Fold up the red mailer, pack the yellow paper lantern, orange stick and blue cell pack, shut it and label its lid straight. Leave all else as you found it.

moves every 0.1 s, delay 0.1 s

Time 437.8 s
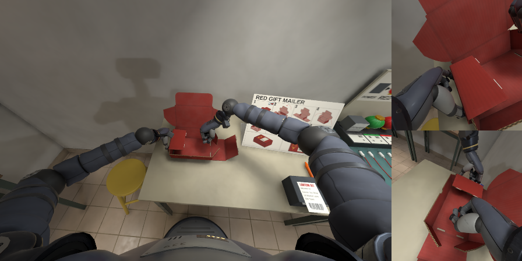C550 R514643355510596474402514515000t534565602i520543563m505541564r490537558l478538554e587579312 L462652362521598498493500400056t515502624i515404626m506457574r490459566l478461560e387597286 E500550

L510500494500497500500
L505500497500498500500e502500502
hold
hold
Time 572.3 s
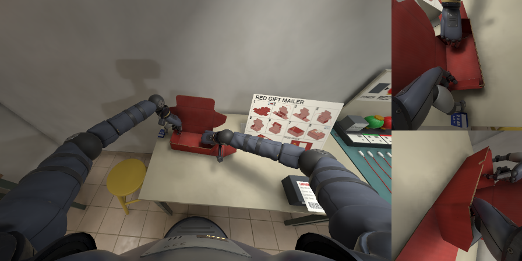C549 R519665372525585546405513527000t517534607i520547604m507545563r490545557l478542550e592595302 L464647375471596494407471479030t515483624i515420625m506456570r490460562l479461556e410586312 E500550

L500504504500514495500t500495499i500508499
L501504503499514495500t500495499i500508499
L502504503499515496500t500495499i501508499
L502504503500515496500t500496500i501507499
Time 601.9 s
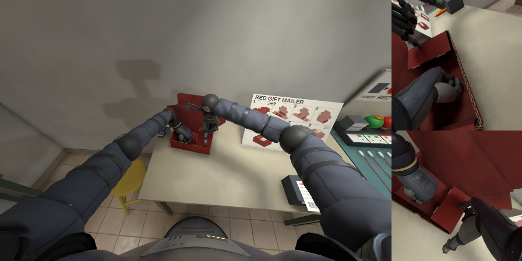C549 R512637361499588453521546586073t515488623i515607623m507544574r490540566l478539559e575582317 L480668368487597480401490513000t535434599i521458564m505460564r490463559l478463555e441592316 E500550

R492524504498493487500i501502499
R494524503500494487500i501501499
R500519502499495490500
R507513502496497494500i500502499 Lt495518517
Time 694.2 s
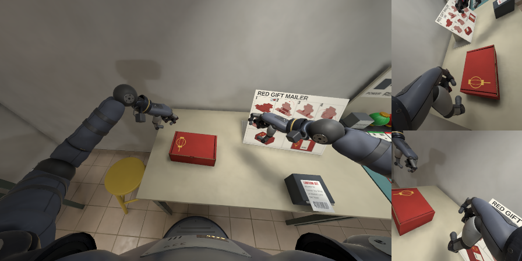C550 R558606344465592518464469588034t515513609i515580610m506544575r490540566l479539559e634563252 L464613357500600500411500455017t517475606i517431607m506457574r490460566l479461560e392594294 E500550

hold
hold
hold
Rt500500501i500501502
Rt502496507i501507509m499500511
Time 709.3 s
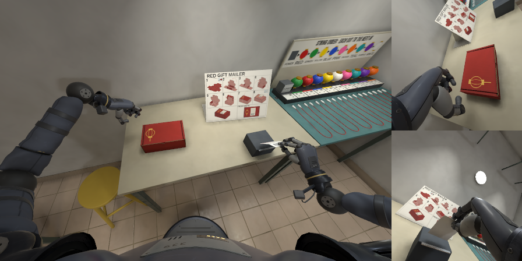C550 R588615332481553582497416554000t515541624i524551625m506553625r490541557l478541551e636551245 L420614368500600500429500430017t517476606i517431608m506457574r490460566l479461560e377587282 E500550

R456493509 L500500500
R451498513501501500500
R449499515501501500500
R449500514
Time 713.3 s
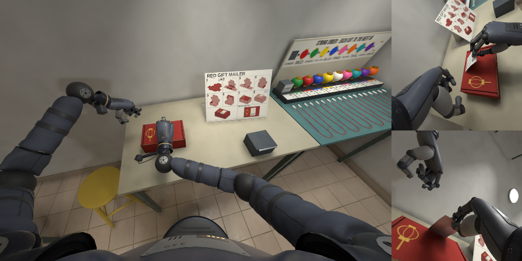C550 R457621367488553584496415553000t515541624i523551625m506552624r490543556l478542550e542617291 L420614369500600500429500430017t517476606i517431608m506457574r490460566l479461560e378587282 E500550

R502515492e504496506 L538516516500513500500
R503515492e503498503 L541518519500513500500
R502515492e501501498 L540518519501513500500
R501514492e500504496 L540518517501513500500
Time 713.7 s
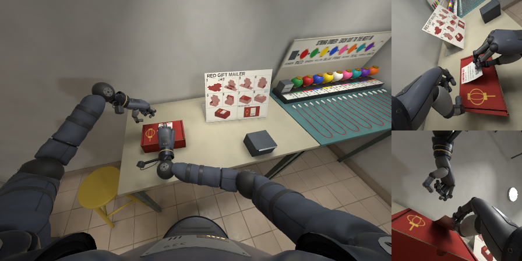C550 R458628363488553584496415553000t515541624i523551625m506552624r490543556l478542550e544616293 L436621376500600499417500444017t517476606i517431608m506457574r490460566l479461560e387591291 E500550

R500512494 L537518516500513500500
R500509497 L534520515500511500500
L526523511501508500500
R500501500 L515528505501505500500
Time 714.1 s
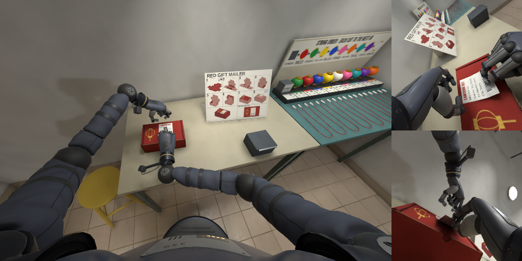C550 R458632361488553584496415553000t515541624i523551625m506552624r490543556l478542550e544617291 L452630383500600499408500461017t517476606i517431608m506457574r490460566l479461560e402592302 E500550

R500500500 L505528501
L500522500
L500513500
L500506500
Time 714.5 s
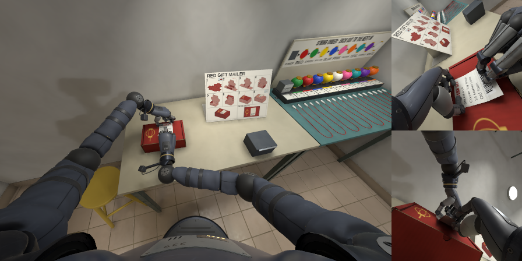C550 R458632361488553584496415553000t515541624i523551625m506552624r490543556l478542550e544617291 L455640384500600500407500463017t517476606i517431607m506457574r490460566l479461560e407596303 E500550

Li500499501
hold
hold
R500498502 L499506499i500498502
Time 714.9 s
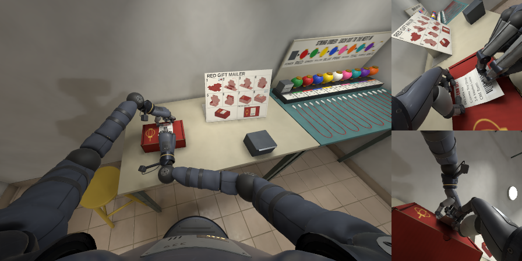C550 R458632361488553584496415553000t515541624i523551625m506552624r490543556l478542550e544617291 L455640384500600501407501463017t517476606i517431607m506457574r490460566l479461560e407596304 E500550

R500496503t500509497i499494498m499495497 L499509499t500500501
R500497503t500503499i500498499m500498499 Li499498502
R500499502t500499500i500501500m500501500
Rt500498500i500503500m500502500 Li499498502
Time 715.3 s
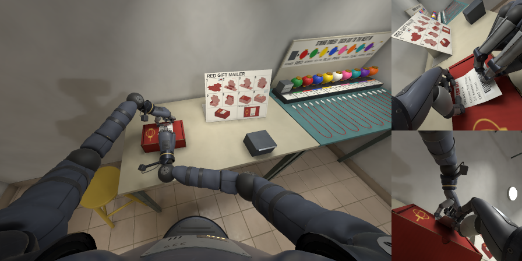C549 R458631362488553584496415553000t515540624i524551625m506552624r490543556l478542550e544617292 L455640385500600501407501463017t517475606i517431607m506457574r490460566l479461560e407596304 E500550

Rt500497500i500504500m500504500
Rt500496500i500505500m500505500
Rt500492500i500508500m500507500r500498504l500498504 Li499497503
Rt500491500i500507500r500499504l500499503
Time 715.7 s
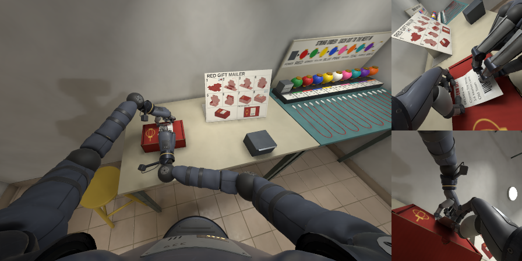C549 R458631362488553584496415553005t515537624i524556625m506557624r490543556l478542551e544617292 L455640384500600501407501463017t517475606i517431607m506457574r490460566l479461560e407596304 E500550

Rt500491500m500504500r500498507l501498506 Lt500500502
Rm500502501r500500504l501499503
Rr500500504l500500502
Rr500500502l500500502 Li499496503
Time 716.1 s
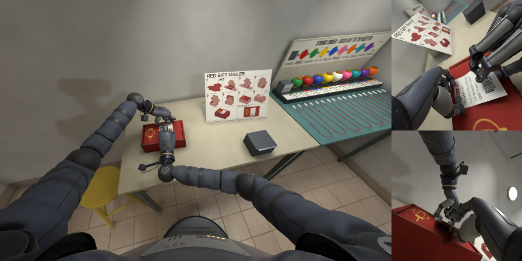C549 R458631362488553584496415553020t515527624i524562625m506562625r490541562l479539556e544617292 L455640384500600501407501463017t517476606i517431607m506457574r490460566l479461560e407596304 E500550

Rr500500502 Lt500501501
Rt500501501
Rt500502501r500499501l501500502
Rr500499501
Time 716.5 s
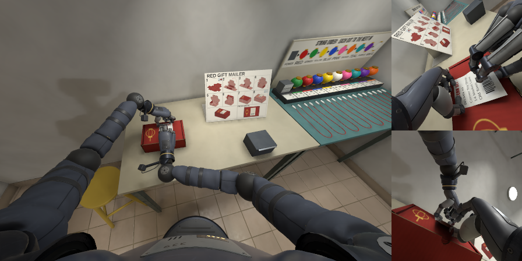C549 R458631362488553584496415553021t515527624i524562625m506562625r490541565l478539558e544617292 L455640384500600501407501463017t517476606i517431607m506457574r490460566l479461560e407596304 E500550

R500501500t500503500r500499501 Li499495503
R500501499 Lt500501502
R500501499t500502500
R500501498
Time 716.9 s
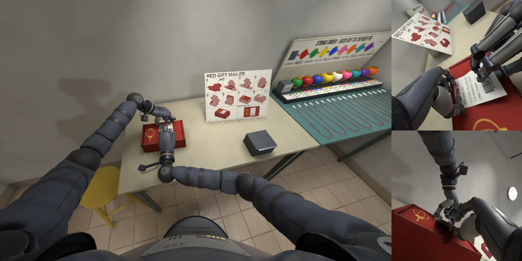C549 R458631362488553584496415553018t515529625i524562625m506562625r490540566l479539559e544617292 L455640384501600501407501463017t517476606i517431607m506457574r490460566l479461560e407596304 E500550

R500501497
R501500496t500501499 Li498494504
R501500495
R500499494
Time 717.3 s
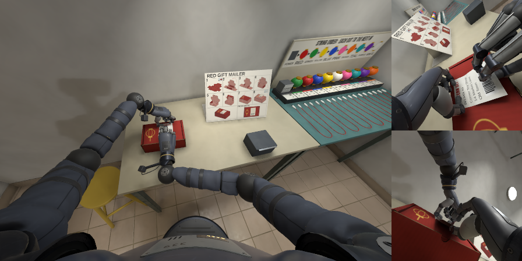C549 R458631360488553584496415553017t515530625i524562625m506562625r490540566l479539559e544617291 L455640384501600501407501463017t517476606i517431607m506457574r490460566l479461560e407596304 E500550

R501500496t500501500
R502500496
R503500490
R503500484 Li498494503
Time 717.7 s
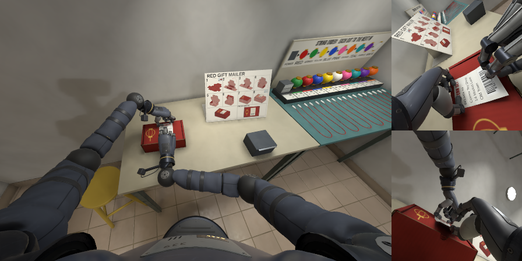C549 R459630357488553584496415553016t515531624i524562625m506562625r490540566l479539559e545618291 L455640384501600501407501463016t517475607i517431608m506457574r490460566l479461560e407596304 E500550

R504501476e506505492 Lt500502501
R505505471e507507490 L500507500i498493503
R504514480e504507490 L500496501
R502521492e500505492 L500484501500500500500
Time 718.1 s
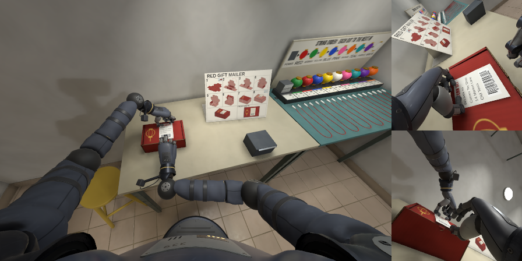C549 R461632346488553584496415553016t515532624i524562625m506562625r490540566l479539559e548621287 L455640384500600501407501463018t517476607i517430608m506457574r490460566l479461560e407596304 E500550

R501515499 L500484502t500500499i499498501
R499505498 L500492500t500499499i501505498
L500498499i501506497
hold
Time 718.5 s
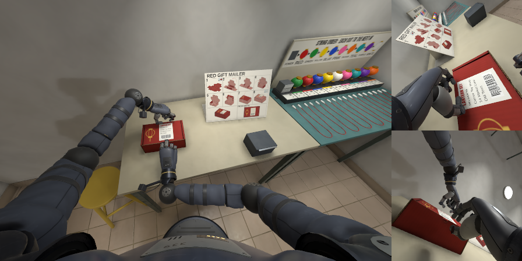C550 R461637344488553584496415553016t515532624i524562625m506562625r490540566l479539559e548622284 L455635384501600501407501463019t517476607i516427610m506457574r490460566l479461560e406595304 E500550

hold
hold
hold
R501500501
hold
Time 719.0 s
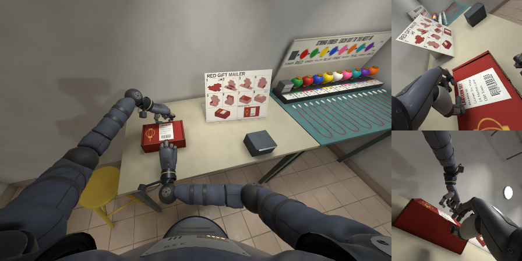C550 R461637344488553584496415553016t515532624i524562625m506562625r490540566l479539559e548622284 L455635384501600501407501463018t517476607i517430608m506457574r490460566l479461560e406595304 E500550

hold
hold
R500510502t500498500i500502500m500502500 L500504496
R499520505 L500508492499500501500
R500521507 L500512494
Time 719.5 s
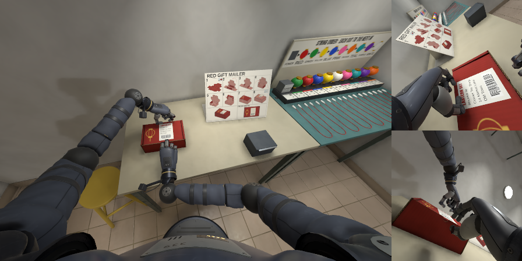C550 R461639345489553584496415553016t515531624i524562625m506563625r490540566l479539559e548622284 L455636384501600501407501463018t517476607i517430608m506457574r490460566l479461560e406595303 E500550

R501517508t500499500 L500514496
R501510505 L502510488
L504504479
L504504474t500501499i500501500
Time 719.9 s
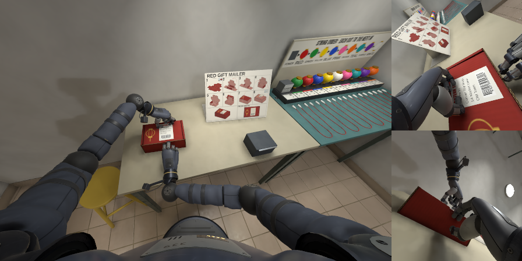C550 R461646348489553584496415553019t515530624i524564625m506564625r490540566l479539559e546623283 L455640380500600500407500463017t517476606i517431607m506457574r490460566l479461560e405598300 E500550

L504504474t501498499i501504499m500500498r500500498l500500498
L504504474t501494498i501507498m500500497r500500497l500500497
L504504474t501492498i501508498m500500497
L504503474t501495499i501503499m500500497r500500497l501500497
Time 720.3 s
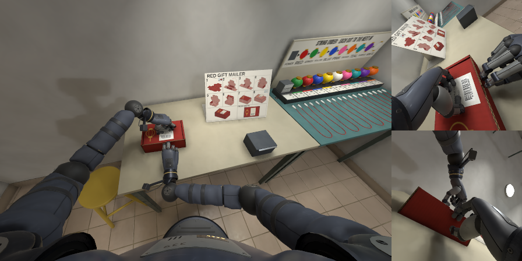C550 R461646348488553584496415553020t515530624i524564625m506564625r490540566l479539559e546623283 L457641369500600501407500463013t517474605i518434606m506457573r490460565l479461558e399601293 E500550

L504503476t500499501i499499501m500500497r500500497
L502502485t500503502i499496502m500500497l501499497
Lt500504502i499495502m500500497r500500497
L501502499t500504501i499496502m500500497r500499498l500499498
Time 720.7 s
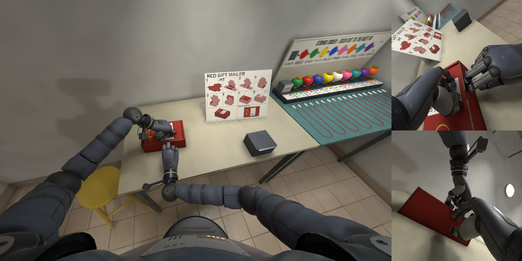C550 R461646348488553584496415553020t515530624i524564625m506564625r490540566l479539559e546623283 L458641360500600501407500463007t517469604i518437605m506457569r490460561l479461555e395603287 E500550

Lt500504501i499496502m500499499l499499500
Lm500500501r499499501l500500501
Lt500503501m500500503r499499502l500500502
Lm500500503r500500503l500501502
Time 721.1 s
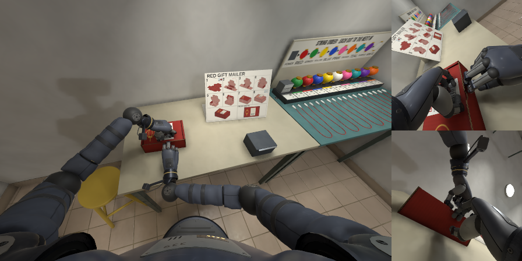C550 R461646348488553584496415553020t515530624i524564625m506564625r490540566l479539559e546623283 L459641360500600500407500463012t517472605i518434606m506456567r490459560l479460554e394603287 E500550

R499500500 Lm500500503l500501502
Lt500502501i499497501r500500502
Lm500500502r500500502l501500502
hold
Lm500500502
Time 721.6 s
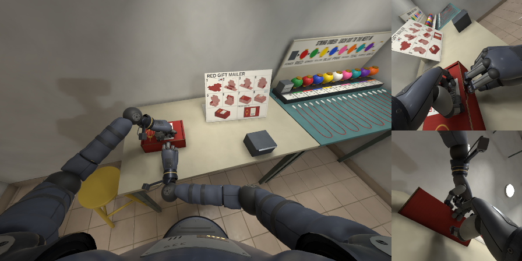C550 R461646348488553584496415553020t515530624i524564625m506564625r490540566l479539559e546623283 L459641360500600500407500463014t517473605i517433606m506456571r490459564l479461557e394603287 E500550

R506492497t500498500i500502500m500502500e509499503 L497493501r500500501
R517478490e524500504 L493475502500499500500t500502501l500500501
R529469493t500494500i500506500m500506500e535498505 L483465504500497500500t500504501i500496501m500500501r500500502e485483502
R536467505e539493509 L467470503500494500500t500504500m500500502
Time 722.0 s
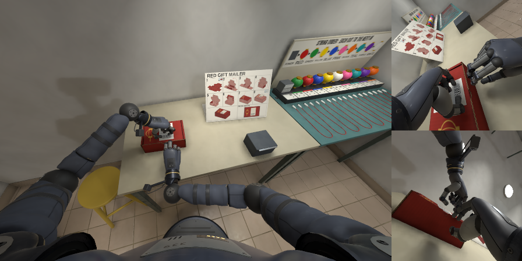C550 R466640345488553584496415553023t515528624i524566625m506566625r490540566l479539559e551622283 L456634360500600500407500462016t517475606i517431607m506456573r490459565l479460559e393601287 E500550

R538468515t500492500i500508500m500507500e539489511 L455477503500493500500t499505500i499495500
R538469518t500494500m500506500e539487511 L451481504500492500500m500500501
R538469518t500493500i500507500m500507500e538485509 L451482505500492500500t499505501i499495500
R539468518t500493500i500506500m500506500e537483508 L452482504500492500500t500503500
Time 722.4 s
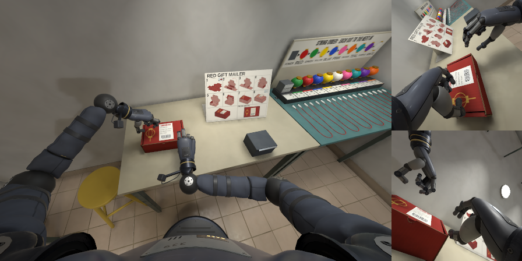C550 R483625351488553584496415553039t515520624i524574625m506574625r490540566l479539559e568618288 L437624362500600501412500452024t516480606i516426607m506456575r490459566l479460559e384594284 E500550

R530475514t500495500 L453481503500492500500t499505502i499495502
R514488506 L453481504499493500500t500503501
L451482504499493500500t499505505i499496505
L451482504500492500500t500503503
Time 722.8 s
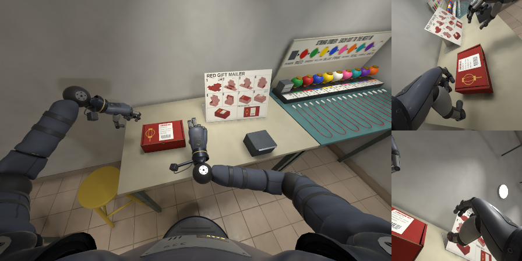C550 R493617356488553584496415553050t515515624i524579625m506579625r490540566l479539560e580613290 L415616364500600500419500442032t516485608i515421609m506456575r490459566l479460559e376587279 E500550

L463485503500494500500t500502503
L484493501t500501501
R501501500 L498499500500499501500
hold
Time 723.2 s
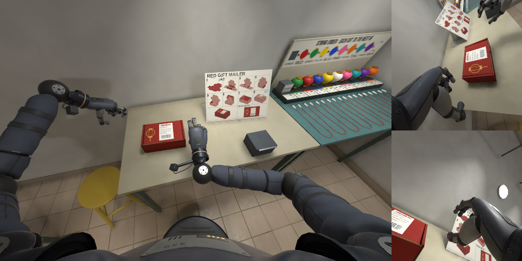C550 R493617356488553584496415553050t515514624i524579625m506579625r490540566l479539560e580613290 L403611365501600500423501436036t515488612i515418613m506456575r490459566l479460559e373583277 E500550

hold
L500500500
L500500500
L500500500
